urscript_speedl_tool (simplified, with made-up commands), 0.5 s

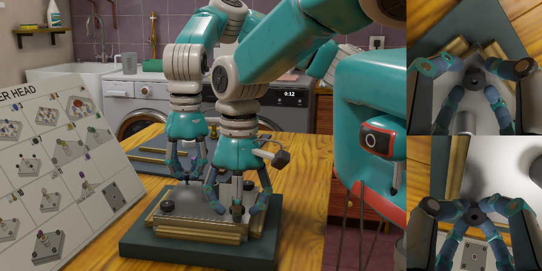R -34 298 791, 0 100 0, -70 0 -71, 18, tips 0 -15 122, 16 0 122, 0 16 122, -16 0 122. L 52 305 646, -1 100 0, -9 0 -100, 36, tips 0 24 123, 25 0 123, 0 -25 123, -25 0 123. Base. Camera 383, 0 27 96, 100 1 0

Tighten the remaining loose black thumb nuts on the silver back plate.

right: speedl(in_tool([-0.001, 0.000, 0.011, 0.00, 0.00, 0.00]), a=5)
right: rq_move(248)
right: set_thumb([0.000, 0.000, 0.000])
right: set_index([0.000, 0.000, 0.000])
right: set_middle([0.000, 0.000, 0.000])
right: set_ring([0.000, 0.000, 0.000])
left: speedl(in_tool([0.000, 0.000, 0.000, 0.00, 0.00, 0.00]), a=5)
left: rq_move(208)
left: set_thumb([0.000, 0.004, 0.000])
left: set_index([-0.006, 0.000, 0.000])
left: set_middle([0.000, 0.008, 0.000])
left: set_ring([0.008, 0.000, 0.000])
set_base([0.000, 0.000, 0.000])
